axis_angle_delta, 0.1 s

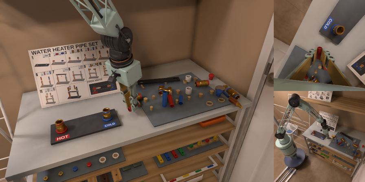R 781 -165 65, 16 -3 -99, 34 94 3, 21. Base. Camera 137 -496 623, 75 35 -55, 40 -92 -4

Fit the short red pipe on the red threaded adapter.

position: -2.0 2.2 3.4; rotation: 0.66 0.62 -0.42 13.0; gripper: 0.0
base: 0.0 0.0 0.0
